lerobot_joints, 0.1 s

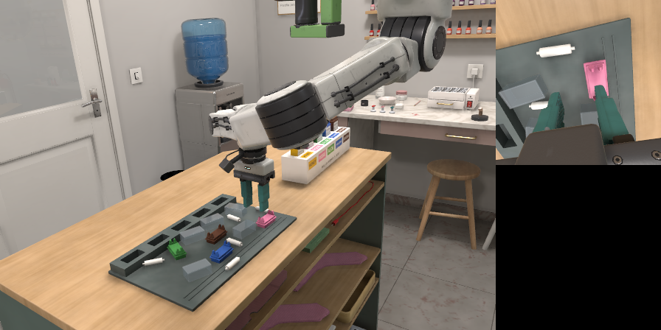R joints -97 79 109 115 -72 -77 54, 604 220 61, 0 0 -100, -97 -25 0, 40. Torso joints 527. Base. Camera -157 830 531, 74 -58 -35, -63 -77 -6
{"j1.pos": -97.4, "j2.pos": 79.4, "j3.pos": 109.3, "j4.pos": 115.2, "j5.pos": -71.9, "j6.pos": -77.5, "j7.pos": 53.9, "grip.pos": 42, "t1.pos": 527.4, "forward.pos": 0.0, "left.pos": 0.0, "turn_left.pos": 0.0}

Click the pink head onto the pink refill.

{"j1.pos": -99.2, "j2.pos": 79.6, "j3.pos": 110.2, "j4.pos": 118.0, "j5.pos": -71.0, "j6.pos": -77.6, "j7.pos": 52.8, "grip.pos": 42, "t1.pos": 527.4, "forward.pos": 0.2, "left.pos": 0.0, "turn_left.pos": 0.0}
